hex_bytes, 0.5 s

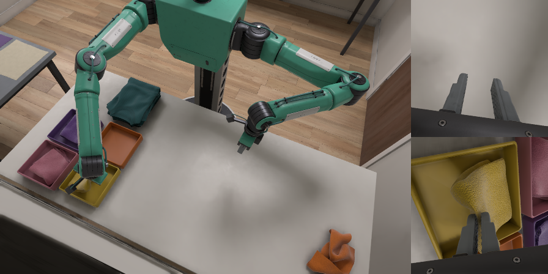R -431 961 362, -39 90 18, -82 -43 37, 6. L 183 857 455, -12 99 -4, 47 9 88, 34. Base. Camera 1049, 3 86 50, 100 -4 0

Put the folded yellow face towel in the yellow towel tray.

8006C784677880780AF62800800800800800800B1D800800800
